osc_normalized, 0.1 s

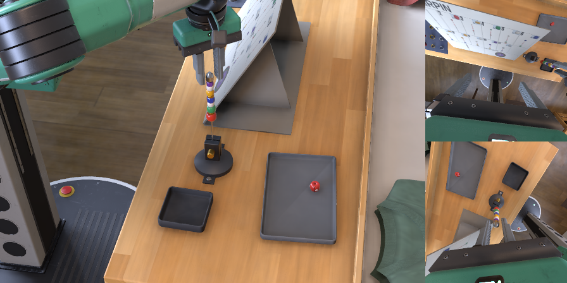R 456 -163 1086, 1 0 -100, -83 -55 -1, 25. L 420 80 1219, 0 0 -100, 0 -100 0, 110. Camera 652 -1160 1901, -14 70 -70, 99 16 -3

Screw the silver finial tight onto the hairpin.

[0.000, 0.000, 0.000, -0.004, 0.001, 0.338, 0.55, 0.000, 0.000, 0.000, 0.000, 0.000, 0.000, -1.00]
